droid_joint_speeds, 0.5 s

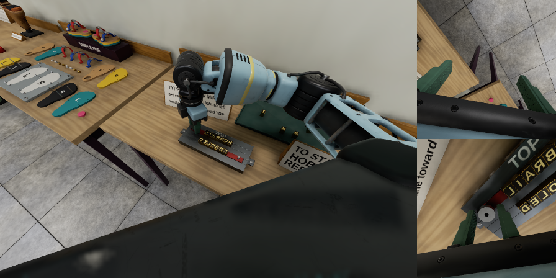R joints 103 22 -76 95 -103 99 149, 507 -70 42, 1 2 -100, -98 -19 -1, 35. L joints 149 55 -87 106 -62 112 -122, 419 285 313, 0 0 -100, 0 100 0, 110. Torso joints 405. Base. Head -17 56. Camera 182 -21 438, 53 -17 -83, -30 -95 0

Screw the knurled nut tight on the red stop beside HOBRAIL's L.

[0.08, 0.01, -0.10, 0.00, 0.07, -0.07, -1.93, 0.68, 0.00, 0.00, 0.00, 0.00, 0.00, 0.00, 0.00, 0.00, 0.000, 0.000, 0.000, 0.000, 0.00, 0.00]
